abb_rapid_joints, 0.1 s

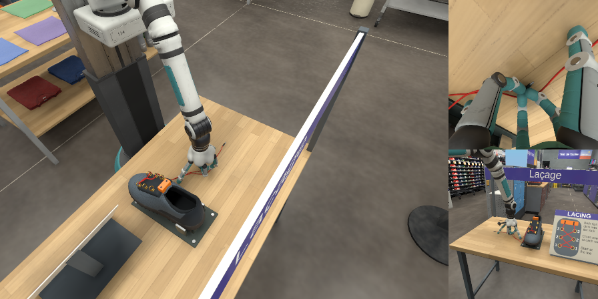R joints 13 72 82 0 26 -15, 611 -122 4, 0 0 -100, 100 4 0, 1, tips 0 -7 134, 102 -33 138, 6 8 136, -6 5 134, -102 -33 138. Torso joints 859. Base. Camera 1028 -482 849, -39 46 -80, 76 65 0
MoveAbsJ [12.6,71.5,81.9,-0.1,26.4,-14.7], vmax, fine, tool0;
g_MoveTo 0.8;
Set_thumb [0.0,-7.2,134.3];
Set_index [101.5,-33.0,138.2];
Set_middle [6.3,7.7,135.5];
Set_ring [-5.9,5.3,133.6];
Set_little [-102.0,-33.3,137.9];
Set_torso [858.9];
Set_base [0.0,0.0,0.0];

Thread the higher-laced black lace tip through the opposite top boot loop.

MoveAbsJ [12.7,71.1,82.3,-0.1,26.4,-14.7], vmax, fine, tool0;
g_MoveTo 0.0;
Set_thumb [0.0,-2.8,130.1];
Set_index [98.8,-32.0,140.0];
Set_middle [1.4,2.2,130.9];
Set_ring [-2.3,3.0,130.9];
Set_little [-98.9,-32.3,140.0];
Set_base [0.0,-0.1,0.0];
